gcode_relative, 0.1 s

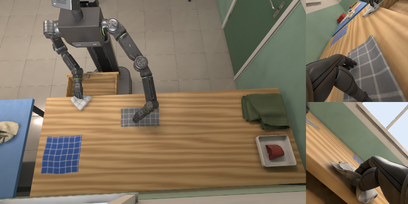R 409 -102 799, 53 2 -85, 85 3 53, 0, tips 14 36 103, 18 48 105, 3 48 105, -11 44 102, -24 46 92. L 595 354 802, 0 0 -100, -34 94 0, 81, tips 12 10 103, 18 -89 104, 3 -90 105, -11 -91 102, -23 -85 87. Base. Camera 1063 432 2217, -38 2 -92, 5 100 0

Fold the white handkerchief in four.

T1 G91 G1 X0.7 Y-0.7 Z4.0 A-0.1 B0.7 C-0.5 S0.0
